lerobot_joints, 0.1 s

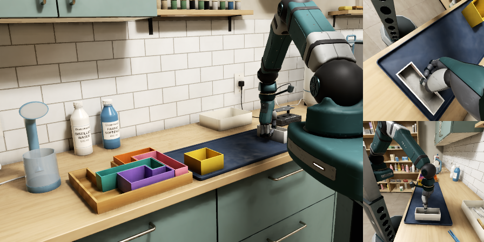R joints 95 51 84 45 -130, -29 -568 45, -49 -34 -80, 65 46 -60, 0, tips 19 57 116, 23 67 100, 5 69 107. Torso joints 745. Base. Camera 500 698 441, -11 -96 -25, -99 12 -4
{"j1.pos": 95.4, "j2.pos": 50.7, "j3.pos": 84.2, "j4.pos": 45.2, "j5.pos": -130.4, "grip.pos": 0, "thumb_x.pos": 19.3, "thumb_y.pos": 57.1, "thumb_z.pos": 116.3, "index_x.pos": 22.9, "index_y.pos": 67.0, "index_z.pos": 100.3, "middle_x.pos": 4.5, "middle_y.pos": 68.7, "middle_z.pos": 107.0, "t1.pos": 744.6, "forward.pos": 0.0, "left.pos": 0.0, "turn_left.pos": 0.0}

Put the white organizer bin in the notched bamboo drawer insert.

{"j1.pos": 95.4, "j2.pos": 50.7, "j3.pos": 84.2, "j4.pos": 45.2, "j5.pos": -130.4, "grip.pos": 0, "thumb_x.pos": 21.1, "thumb_y.pos": 70.2, "thumb_z.pos": 106.8, "index_x.pos": 22.8, "index_y.pos": 66.0, "index_z.pos": 100.5, "middle_x.pos": 4.5, "middle_y.pos": 67.9, "middle_z.pos": 107.3, "t1.pos": 744.5, "forward.pos": 0.0, "left.pos": 0.0, "turn_left.pos": 0.0}
